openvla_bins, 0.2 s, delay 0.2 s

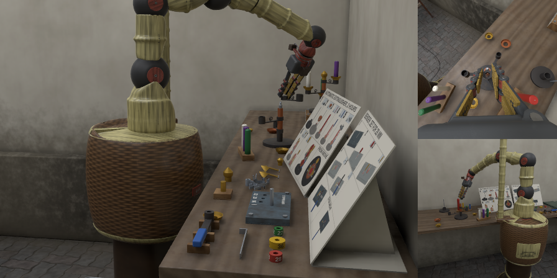R 305 -188 2096, -29 67 69, 87 -11 47, 23. Camera 499, -1 -98 -22

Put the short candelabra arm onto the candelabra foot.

127 129 132 129 130 127 0
